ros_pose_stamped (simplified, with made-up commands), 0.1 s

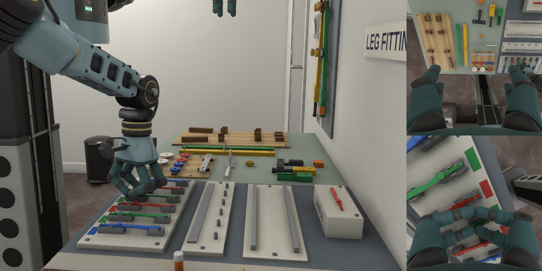R 278 -234 11, -4 -7 -100, -89 46 0, 0, tips 19 -7 109, 19 7 109, -19 8 109, -19 -8 109. L 434 125 409, 0 0 -100, 0 -100 0, 112, tips 19 66 131, 19 -66 131, -19 -66 131, -19 66 131. Base. Camera 515 -957 316, -13 97 -23, 99 13 -1
right_pose: {position: {x: 0.2783, y: -0.2339, z: 0.0108}, orientation: {x: 0.518, y: -0.854, z: 0.022, w: 0.035}}
right_gripper: {position: 0.0000}
right_thumb: {thumb_x: 0.0186, thumb_y: -0.0068, thumb_z: 0.1090}
right_index: {index_x: 0.0186, index_y: 0.0071, index_z: 0.1089}
right_middle: {middle_x: -0.0186, middle_y: 0.0078, middle_z: 0.1093}
right_ring: {ring_x: -0.0186, ring_y: -0.0077, ring_z: 0.1094}
left_pose: {position: {x: 0.4339, y: 0.1252, z: 0.4089}, orientation: {x: -1.000, y: 0.000, z: 0.001, w: 0.001}}
left_gripper: {position: 0.1117}
left_thumb: {thumb_x: 0.0186, thumb_y: 0.0661, thumb_z: 0.1310}
left_index: {index_x: 0.0186, index_y: -0.0661, index_z: 0.1310}
left_middle: {middle_x: -0.0186, middle_y: -0.0661, middle_z: 0.1310}
left_ring: {ring_x: -0.0186, ring_y: 0.0661, ring_z: 0.1310}
base: {forward: 0.0000, left: 0.0000, turn_left: 0.000}

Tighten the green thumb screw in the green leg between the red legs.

right_pose: {position: {x: 0.2746, y: -0.2307, z: 0.0103}, orientation: {x: 0.422, y: -0.906, z: 0.018, w: 0.038}}
right_thumb: {thumb_x: 0.0186, thumb_y: -0.0066, thumb_z: 0.1087}
right_index: {index_x: 0.0186, index_y: 0.0066, index_z: 0.1078}
right_middle: {middle_x: -0.0186, middle_y: 0.0056, middle_z: 0.1074}
right_ring: {ring_x: -0.0186, ring_y: -0.0060, ring_z: 0.1079}
left_pose: {position: {x: 0.4340, y: 0.1251, z: 0.4090}, orientation: {x: -1.000, y: 0.000, z: 0.000, w: 0.001}}
base: {forward: -0.0001, left: 0.0000, turn_left: 0.000}
